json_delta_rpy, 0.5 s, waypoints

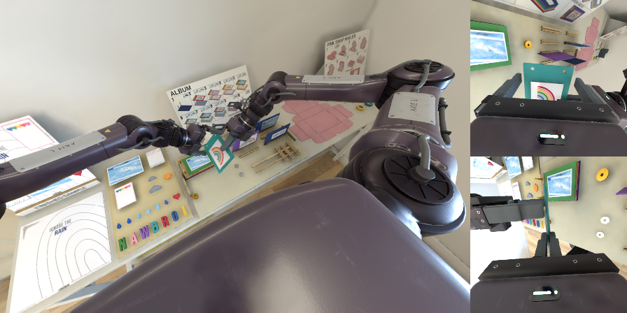R 436 -183 200, 1 70 -71, -1 -71 -70, 5. L 496 -149 183, -1 -71 -70, -1 -70 71, 110. Base. Head -31 58. Camera 115 -37 699, 45 -27 -85, -51 -86 0

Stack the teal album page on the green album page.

{"right": {"position": {"x": 0.3, "y": 0.3, "z": -0.1}, "grip": 0.00}, "left": {"position": {"x": 0.2, "y": -6.2, "z": -6.9}, "rotation": {"roll": -0.4, "pitch": -0.2, "yaw": 0.1}, "grip": 0.78}, "base": {"forward": 0.2, "left": -0.1, "turn_left": 0.0}}
